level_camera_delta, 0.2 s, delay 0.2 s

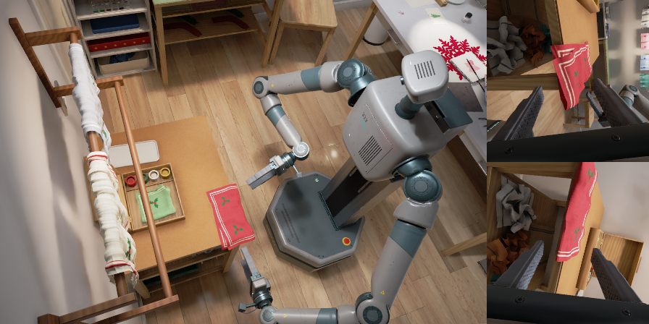R 216 1415 641, -79 38 -48, -32 -93 -20, 79. L 186 1423 326, -31 33 89, -10 -95 31, 82. Base. Camera 1448, 11 88 46, 99 -13 0

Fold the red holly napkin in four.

R500500500 L497521519515500505500 B500500500
